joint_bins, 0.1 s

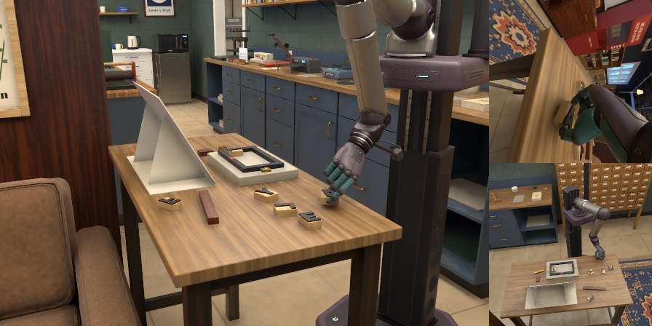R joints -2 78 3 125 6 -73 -51, 423 -6 28, 33 -49 -81, 83 56 0, 30, tips 15 15 124, 15 76 125, 6 44 69, -10 40 61, -21 40 55. Torso joints 898. Base. Camera 1379 609 450, -69 -66 -29, -69 72 -1

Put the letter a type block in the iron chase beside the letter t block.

134 120 124 135 125 130 132 40 128 127 128 128 130 128 128 128 127 128 128 128 128 128 127 128 128 128 128
